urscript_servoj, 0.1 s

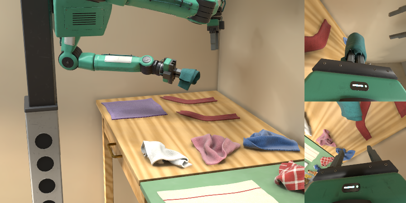R joints 75 -4 -80 60 67 -100 -87, 648 83 484, 0 -17 -99, 51 85 -14, 75. L joints -8 21 -20 104 68 -15 13, 546 126 347, 80 -57 -17, -10 -42 90, 6. Torso joints 885. Base. Camera -136 -1748 846, 25 92 -30, 97 -26 0
servoj([1.3125, -0.0681, -1.4027, 1.0499, 1.1712, -1.7443, -1.5185]) # right
rq_move(81) # right
servoj([-0.1448, 0.3609, -0.3490, 1.8231, 1.1921, -0.2592, 0.2320]) # left
rq_move(241) # left
set_torso([0.885])
set_base([0.000, 0.000, 0.0000])

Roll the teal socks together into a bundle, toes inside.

servoj([1.3123, -0.0668, -1.4025, 1.0522, 1.1713, -1.7446, -1.5177]) # right
servoj([-0.1475, 0.3542, -0.3467, 1.8266, 1.0855, -0.2610, 0.1931]) # left
rq_move(242) # left
set_base([0.000, 0.000, -0.0001])
